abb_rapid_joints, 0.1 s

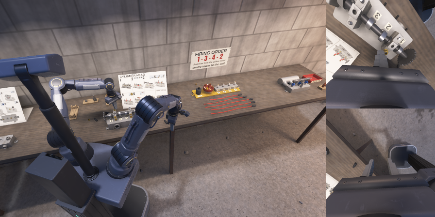R joints 29 11 9 105 -24 60 -100, 382 -387 185, 0 0 -100, -100 -1 0, 40. L joints 21 54 60 93 -63 81 -58, 488 109 145, -1 1 -100, -91 41 1, 0. Torso joints 575. Base. Camera -348 -550 1037, 70 22 -68, 28 -96 -2
T_ROB_R: MoveAbsJ [29.2,10.7,9.0,104.8,-23.8,59.6,-99.7], vmax, fine, tool0;
T_ROB_R: g_MoveTo 39.6;
T_ROB_L: MoveAbsJ [21.3,53.9,60.0,92.7,-63.1,81.2,-58.1], vmax, fine, tool0;
T_ROB_L: g_MoveTo 0.0;
Set_torso [574.6];
Set_base [0.0,0.0,0.0];

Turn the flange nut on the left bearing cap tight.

T_ROB_R: MoveAbsJ [29.2,10.5,9.0,105.0,-23.7,59.6,-99.8], vmax, fine, tool0;
T_ROB_L: MoveAbsJ [22.1,51.7,60.5,98.8,-62.4,78.7,-54.1], vmax, fine, tool0;
Set_base [0.1,0.1,0.0];
